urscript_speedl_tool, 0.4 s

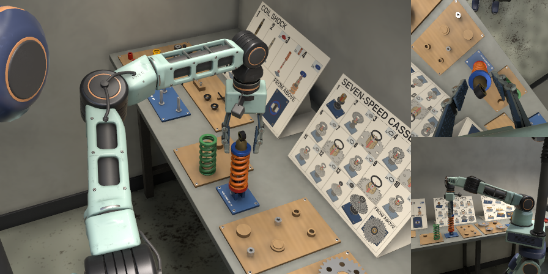R 105 864 1009, 0 100 0, -100 0 1, 62. Base. Camera 1053, 1 64 77, 100 -1 0

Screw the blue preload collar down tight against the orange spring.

speedl(in_tool([0.000, 0.000, 0.001, 0.00, 0.01, -2.09]), a=5)
rq_move(141)
set_base([0.000, 0.000, 0.000])
